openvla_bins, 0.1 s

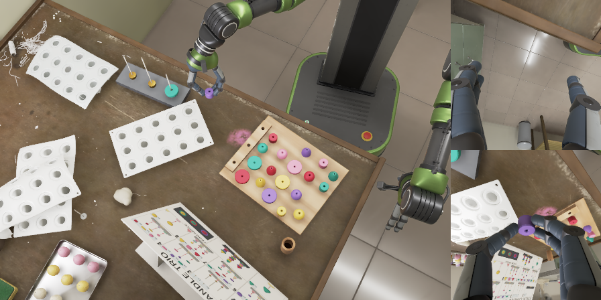R -51 -182 1381, 13 68 73, 98 -21 2, 19, tips 0 -19 145, 12 17 146, -12 19 147. L 484 147 1276, 6 37 93, 28 -90 35, 126, tips 0 75 145, 12 -74 147, -12 -74 147. Camera 1357, -6 -38 -92

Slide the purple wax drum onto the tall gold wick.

112 119 126 128 130 133 10 128 128 128 128 128 128 128 128 128 128 128 128 128 128 128 255 128 128 128 128 128 128 128 128 128
